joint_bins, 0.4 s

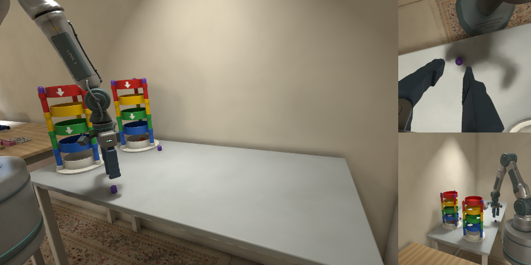R joints 44 28 133 0 20 -14, 308 -269 74, -1 1 -100, 50 87 0, 42. Torso joints 94. Base. Camera -182 -865 397, 86 43 -28, 43 -90 -6

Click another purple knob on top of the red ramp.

128 130 127 128 128 128 119 128 128 128 128
